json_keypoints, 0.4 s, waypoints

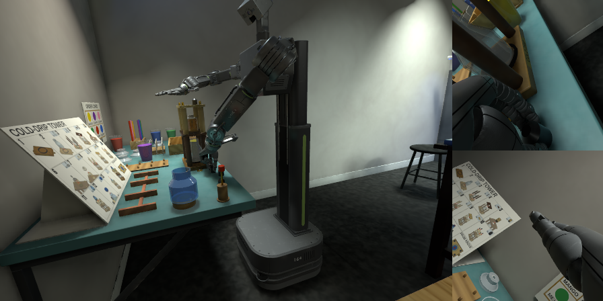R 526 -197 1035, 41 23 -88, 77 43 47, 25, tips 47 88 62, 23 121 81, 4 129 86, -15 122 82, -33 103 71. L 403 186 759, 0 0 -100, -25 97 0, 18, tips 13 -23 104, 20 -54 105, 5 -53 105, -9 -34 55, -18 -33 49. Base. Camera 569 1002 1032, -27 -93 -24, -95 29 -7
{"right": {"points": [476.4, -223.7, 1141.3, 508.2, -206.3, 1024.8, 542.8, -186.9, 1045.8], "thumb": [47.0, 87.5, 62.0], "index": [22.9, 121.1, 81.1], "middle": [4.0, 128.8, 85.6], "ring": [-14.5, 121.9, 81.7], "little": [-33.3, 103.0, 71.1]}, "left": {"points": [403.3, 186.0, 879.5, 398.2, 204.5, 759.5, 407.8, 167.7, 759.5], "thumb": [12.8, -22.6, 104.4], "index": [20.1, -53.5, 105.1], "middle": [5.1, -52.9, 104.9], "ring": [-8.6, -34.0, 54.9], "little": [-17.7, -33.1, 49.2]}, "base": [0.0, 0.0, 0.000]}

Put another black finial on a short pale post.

{"right": {"thumb": [47.0, 87.4, 62.7], "index": [23.1, 122.2, 80.1], "middle": [3.9, 129.3, 85.2], "ring": [-14.5, 121.9, 81.6]}, "left": {"points": [403.7, 185.8, 908.7, 400.6, 196.4, 788.7, 406.2, 175.2, 788.7], "thumb": [13.7, -35.9, 100.5], "index": [19.2, -46.6, 103.1], "middle": [4.6, -47.5, 102.6], "ring": [-8.6, -34.0, 51.0], "little": [-16.9, -33.2, 46.0]}, "base": [0.0, 0.2, 0.000]}
